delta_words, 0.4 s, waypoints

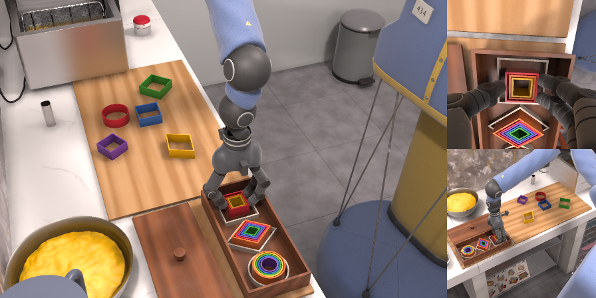R 34 898 833, 1 100 2, 94 -2 34, 46, tips 0 -35 177, 15 33 178, -15 34 178. Base. Camera 958, 0 67 75, 100 0 0

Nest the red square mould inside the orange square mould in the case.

R down 5 tipaway 0 close 15t500502500i500499500m500499500 B500500500
